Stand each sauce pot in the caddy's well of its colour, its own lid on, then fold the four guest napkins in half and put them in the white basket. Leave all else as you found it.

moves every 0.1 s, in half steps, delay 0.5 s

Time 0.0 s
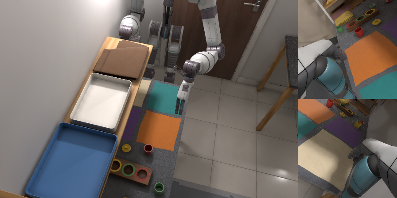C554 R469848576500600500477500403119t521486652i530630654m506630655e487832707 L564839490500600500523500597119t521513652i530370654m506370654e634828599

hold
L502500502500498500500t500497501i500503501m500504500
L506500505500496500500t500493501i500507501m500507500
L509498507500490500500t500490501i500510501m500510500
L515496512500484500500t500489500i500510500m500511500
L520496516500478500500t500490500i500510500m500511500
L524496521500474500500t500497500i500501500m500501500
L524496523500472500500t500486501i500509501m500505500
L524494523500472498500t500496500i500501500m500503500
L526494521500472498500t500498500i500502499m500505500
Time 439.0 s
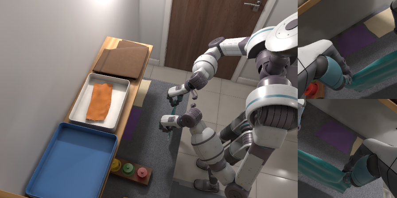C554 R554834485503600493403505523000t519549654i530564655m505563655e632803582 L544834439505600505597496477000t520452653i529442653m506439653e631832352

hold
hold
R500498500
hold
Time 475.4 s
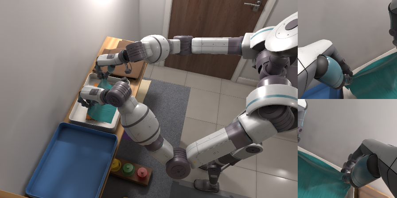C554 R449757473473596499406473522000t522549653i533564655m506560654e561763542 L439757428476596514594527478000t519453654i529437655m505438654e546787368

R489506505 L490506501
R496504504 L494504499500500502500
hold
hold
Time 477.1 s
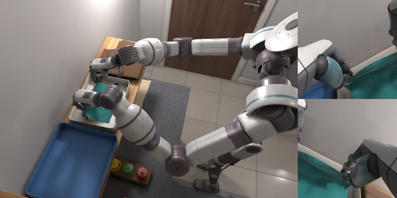C554 R442766475475597498405476522000t522549653i533564655m506560654e561765540 L431766430478597513594524478000t519453654i529437655m505438654e546788371

R527502495500500496500 L527502491499500494500
R527506495501502494500 L529504491
R525506497499500494500 L525506493498500496500
R523508496 L521508492498500496500
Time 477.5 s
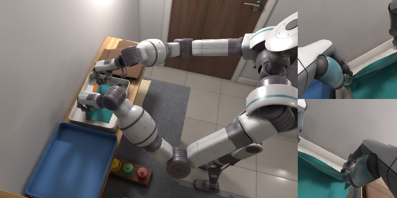C554 R448769473479598497405481523000t522549653i533564655m506560654e562767541 L438769429483598512595519477000t519453654i529437655m505438654e548790369

R516506500 L515504494
R508504501500500498500 L508502497
R502500500 L502502496500500498500
L500502496
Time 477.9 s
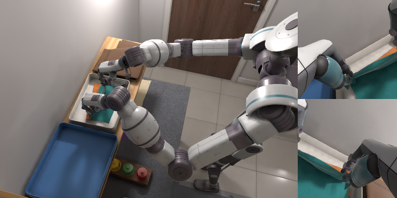C554 R454769472483598497404484522000t522549653i533564655m506560654e563769542 L444769427486598511596517477000t519453653i529437655m505438654e550791367

hold
hold
hold
hold
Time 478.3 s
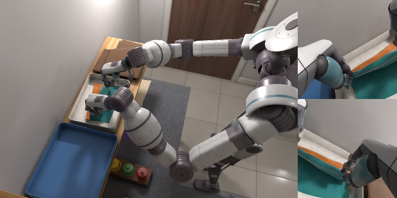C554 R458770471484599496404485522000t522549653i533564655m506561654e564770542 L447770427487599511596515477000t519453653i529437655m505438654e551793366

hold
R502500502498500498500 L502500498498498498500
R504500502499500494500e498492504 L504500498498498496500
R506500503499498490500e496488504 L510502497497498492500
R508500503497496488500 L514504498498496486500
R512506503496494483500 L518506498496494481500
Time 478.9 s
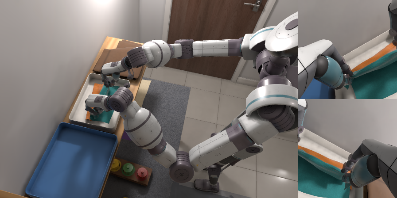C554 R458770471485599496404486522000t522549653i533564655m506561654e564770542 L447770426488599511596514477000t519453653i529437655m505438654e551793366

R512508503496494481500e493480507 L520508498496494481500
R512510503496496481500e493470513 L520510498496496481500
R512510505496496481500e495474512 L520514500496496481500
R510514505496496481500e496486504 L518516500496496481500
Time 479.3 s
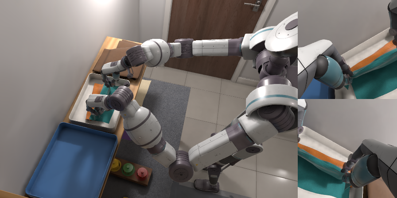C554 R459770471490599495403491521000t522549653i533564655m506561654e564769542 L449771426492599509597509478000t519453653i529437655m505438654e550792366

R508518505498496484500e496492498 L514520500496496483500
R498522504498496486500e494490497 L502522500498496486500
R490520503497496488500e492482499 L492520501498496486500
R483522504499498490500e492482501 L488522501
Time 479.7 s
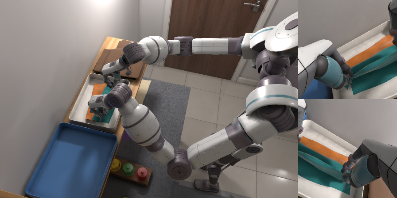C554 R462772471503600492402504518000t522549653i533564655m506561654e562765543 L454772426505600507598496482000t519452653i529437655m505438654e548790368

R479520506498498496500e494484501 L484520502498498496500
R479514506e498488502 L484516502
R483508506500498500500 L486510502500498500500
R487506505 L490508501
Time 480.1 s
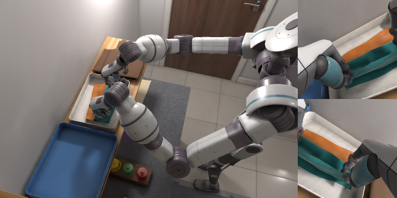C554 R463776472514599491402516515000t522549653i533564655m506561654e562763543 L456776426516599505598485485000t519452653i529437655m505438654e547789370

R492506503 L492506499
hold
R498502504 L498500500
hold
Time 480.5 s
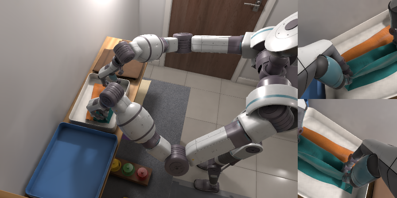C554 R460779472518598490403519513000t522549653i533564655m506561654e560759543 L453780427520598505597481487000t519452653i529437655m505438654e546788372

hold
hold
R498498502500500502500 L498496498
R498494502500500504500 L498492498500500502500
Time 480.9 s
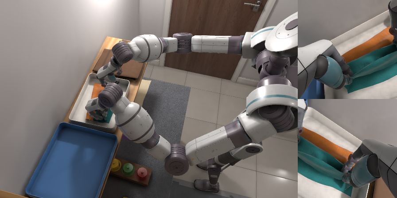C554 R458780473518598491403519513000t522549653i533564655m506561654e560759542 L452781427520598505597481487000t519452653i529437655m505438654e546788373

R496486504501500506500 L496484500501500506500
R494480503501502510500 L492478501501502510500
R492476503501502512500 L488474501500502514500
R489476505502502514500 L486472502502502514500
R485478506502502514500 L484474502502502514500
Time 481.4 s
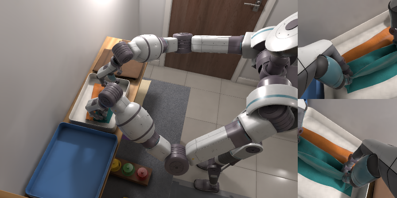C554 R458780473518598491403519513000t522549653i533564655m506561654e560759543 L452781427520598505597481487000t519452653i529437655m505438654e545788373

R481480506502502514500 L479474504502502514500
R481480506502502514500 L475478503502502514500
R479482506502502514500 L475480503502502514500
R477486508502502514500 L473482505502502514500
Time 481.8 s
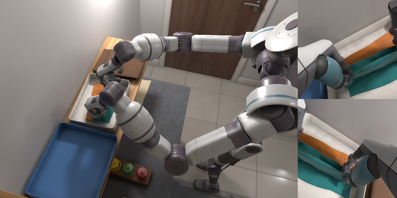C554 R457776473511599491402513514000t522549653i533564655m506561654e560758544 L450777428513599506598488486000t519452653i529437655m505438654e545787372

R477490508502502514500 L471486505502502514500
R475494509502502514500 L471492505502504514500
R473502509502504514500 L471498507502504514500
R471508509502504514500 L469504507502502514500
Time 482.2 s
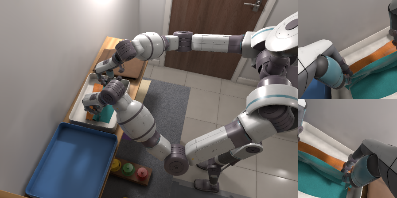C554 R453772474501600493401502515000t522549653i533564655m506561654e560757545 L446772429503600507599498485000t519452653i529437655m505438654e545786372

R473512507502502514500 L469508505502502514500
R475518507503502512500 L471510505503502512500
R481522508501502510500 L479512504501500510500
R494520503500498500500 L498516500500498500500
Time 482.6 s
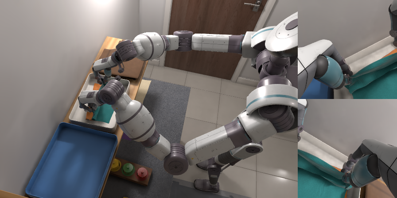C554 R448769475491599495402492517000t522549653i533564655m506561654e560757545 L439768430493599509598508483000t519453653i529437655m505438654e544786372

R506516501497494490500e500494504 L515516496497496490500
R514508498498494484500 L525510493496494483500
R520504498498496482500 L529508493496494481500
R525502497496496479500 L529508493498496480500
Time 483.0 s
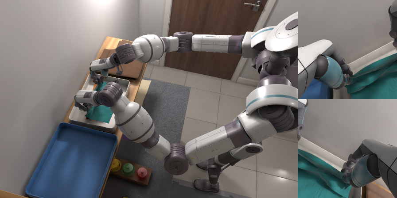C554 R442772477482598497403483519000t522549653i533564655m506561654e561759545 L433770432484598511597517481000t519453654i529437655m505438654e545787373

R525502497496496479500 L529504491498496480500
R523500494498496480500 L529502491496498479500
R523502494498498480500 L527506491496498479500
R521502496498498482500 L525508493496498481500
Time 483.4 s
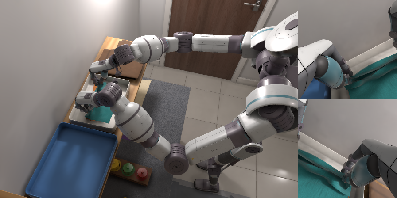C554 R442775476487599495402488516000t522549653i533564655m506561654e561759545 L435773431489599509598512484000t519453654i529437655m505438654e545788373

R518504498498498484500 L521506494498498484500
R512502499497498488500 L515504496497498488500
R508502501499498492500 L509504495499498492500
hold
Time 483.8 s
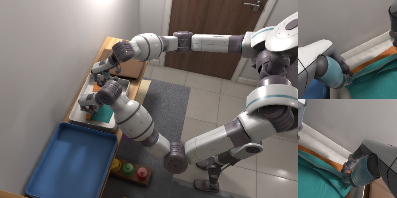C554 R448775475501600493401502514000t522549653i533564655m506561654e560757544 L442774430503600507599498486000t519452653i529437655m505438654e544786374

R500500500 L502502498
hold
hold
hold
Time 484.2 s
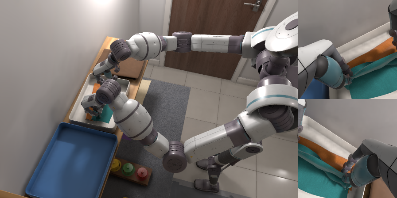C554 R453776474513599491402514512000t522549653i533564655m506561654e558756542 L447775429514599506598487488000t519452653i529437655m505438654e543784375

R500496502500502502500 L498496498500500502500
R500488502501502508500 L496488500501502506500
R500476502502502514500 L494476499502504514500
R500464500502504520500 L494466499502504520500
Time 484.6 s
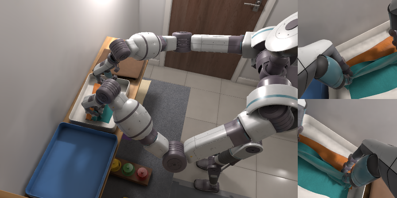C554 R453776474515599491402516512000t522549653i533564655m506561654e558756541 L448775429516599506598485488000t519452653i529437655m505438654e543784375

R502452500503504526500 L496452498503504526500
R506442501505506529500e509492529 L498442498505506529500
R512438499505506527500e507486527 L504438496505506527500
R516438498504506523500 L509438495504506523500
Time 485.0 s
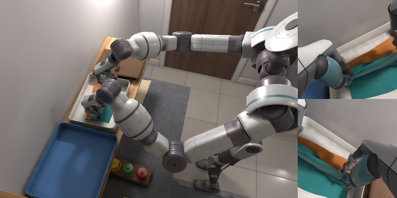C554 R453774474511599492401512513000t522549653i533564655m506561654e559756542 L447774429513599506598488487000t519452653i529437655m505438654e543784375

R521438494504504521500 L513438493504506521500
R525440495504504519500 L517440494504504519500
R529440495504504517500 L521440492504504519500
R533440495504504517500 L523440492504504519500
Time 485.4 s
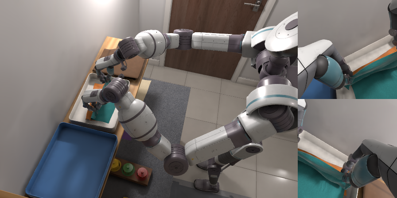C554 R453763474492599494402493517000t522549653i533564655m506561654e560755547 L445763429494599509598507483000t519452653i529437655m505438654e544786372

R535442492504502517500 L527442491504504517500
R537448492504502515500e502482514 L533446490504502515500
R541450490503502512500e502480514 L539450488502502514500
R545454491503502512500 L544454487502502514500
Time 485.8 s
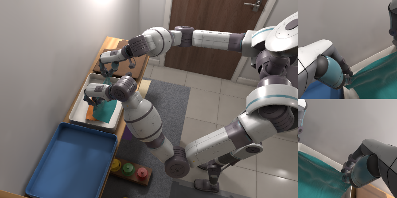C554 R457750473477597497404478519000t522549653i533564655m506561654e561753550 L448750428480597512596522481000t519453654i529437655m505438654e545785369

R553462490503502512500 L552462485503500512500
R558470488503500510500 L556470484503500510500
R562478487503500508500 L560478482503500510500
R562484485503500506500e503496508 L562482483503500508500
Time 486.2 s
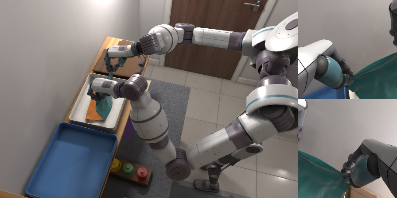C554 R464738471465594501408466521000t522549653i533564655m506561654e562750553 L454738427469594515592534479000t519453654i529437655m505438654e546785366

R564490485503500506500e501496508 L564488481501500506500
R564492487e501498506 L564492481500500504500
R564504489e502504502 L562502483
R561510491e504508502 L562510487500500500500
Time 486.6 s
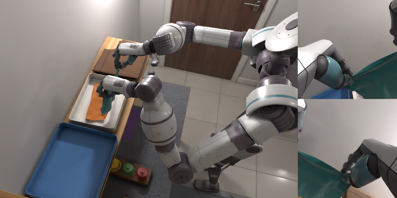C554 R475730469457590502412457521000t522549653i533564655m506560654e562748555 L465730424460590517588543480000t519453654i529437655m505439654e548787362

R559526494e508516505 L559524490
R555536496e511524509 L555534492
R550542499e513528511 L549542495
R544544503e515528512 L542542499
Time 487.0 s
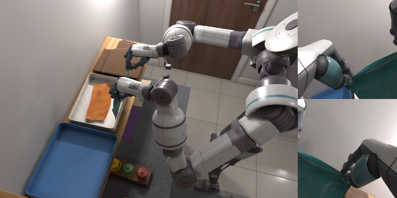C554 R487728466453588503414453520000t522549653i533564655m506560654e563748557 L477728421456588518586547480000t519453654i529437655m505439654e553791357

R528530503 L526528499
hold
L500502498
R498504502
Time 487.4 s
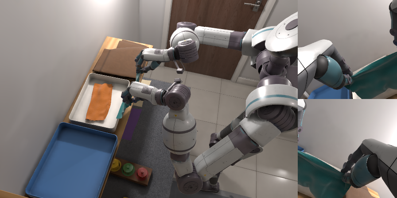C554 R501733464453588503414453520000t522549653i533564655m506560654e564751558 L491733419455588518586548480000t519453654i529437655m505439654e559796354

R498504502500500500500
hold
hold
hold
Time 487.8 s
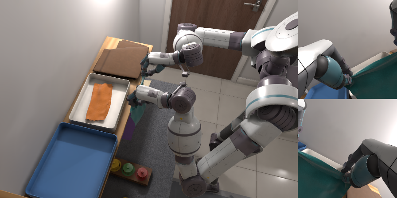C554 R506738464453588503414453520000t522549653i533564655m506560654e566755559 L495738420456588518586547480000t519453654i529437655m505439654e565801352

R516522504 L514522500
R529546507 L528546503
R533560512500500498500 L534558506500500498500
R531558511500500496500e526532521 L531556507498500496500
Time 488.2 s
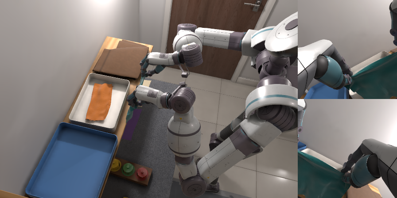C554 R506738464453588503414453520000t522549653i533564655m506560654e567756559 L495738420456588518586547480000t519453654i529437655m505439654e565801352

R527560513499500492500e528528521 L525558511497500494500
R523562515499500490500 L521562512497500492500
R520564516499500490500 L519562512497500490500
R518564516499500490500 L519562512497500490500
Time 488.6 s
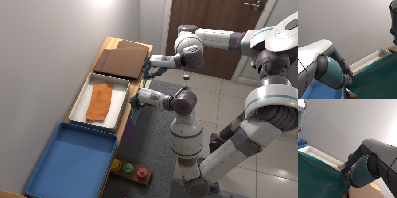C554 R509744465453588503414453520000t522549653i533564655m506560654e569759560 L499745420456588518586547480000t519453654i529437655m505439654e569804351

R518562518497500488500 L517562512497500490500
R516562518497500488500e534528524 L515562514497500490500
R514564520497500488500e535524526 L512562515497500490500
R512564521497500490500e537526526 L510562517497500490500
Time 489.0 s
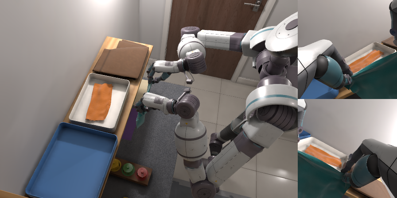C554 R515757467457590502412457520000t522549653i533564655m506560654e574766564 L505757423461590517588542479000t519453654i529437655m505439654e579811350

R510564523499500490500e541526527 L510564519497500492500
R507564525499500492500e543524527 L508562521499500494500
R505562527499500494500e545520529 L506560523499500494500
R507564529499500494500e547520531 L505562525499500494500
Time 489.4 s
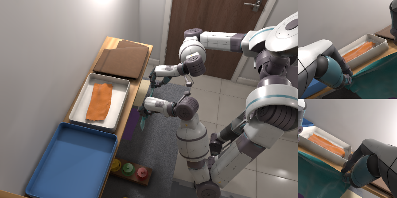C554 R519768470463593501409464521000t522549653i533564655m506561654e581773568 L508768426467593516591536479000t519453654i529437655m505439654e586816350

R507562533499500494500 L505560529498500496500
R505560533 L503560528498500496500
R505562533498500496500 L503560528498500496500
R504560535500500496500e549508531 L505558531498500496500
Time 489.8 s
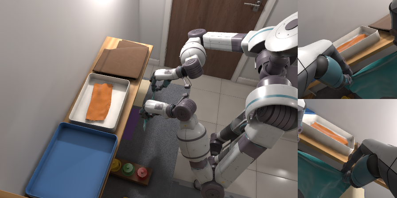C554 R521783475470595500407470522000t522549653i533564655m506561654e589778574 L511783430473595514593530478000t519453654i529437655m505438654e594821351

R505562533500500496500e547504531 L505560529
R505562533498500496500e545506527 L503560528498500498500
R503564530499500494500e542510523 L501562526498500496500
R499562528499500494500e536508518 L497562524498500496500
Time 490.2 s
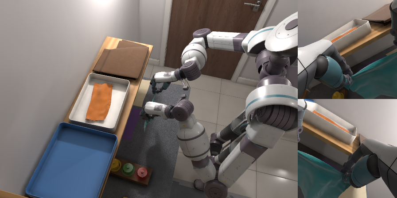C554 R522795481473596499406474522000t522549653i533564655m506561654e599782580 L512796437477596514594526478000t519453654i529437655m505438654e600825354

R497558524499500494500e533506516 L496556520498500496500
R498550520e527506511 L496550516498500496500
R497536514e517504508 L497534510
R497524510500500498500 L498522504500500498500
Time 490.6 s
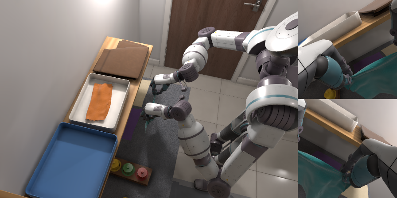C554 R524808487476597498405477522000t522549653i533564655m506561654e609784585 L513808443479597513595523478000t519453654i529437655m505438654e606828357

R499512506 L498510500
hold
hold
hold
